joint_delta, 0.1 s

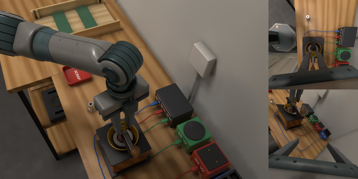R joints -4 2 10 115 30 -68 114, 580 -232 164, 71 31 -63, 65 -64 42, 128. L joints 45 8 -52 82 40 -105 -24, 614 21 184, 0 0 -100, 97 24 0, 27. Torso joints 930. Camera 503 -313 831, 23 55 -80, 93 -36 2

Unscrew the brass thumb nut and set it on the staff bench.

R499500500501500500500500 L459465580502419458788473
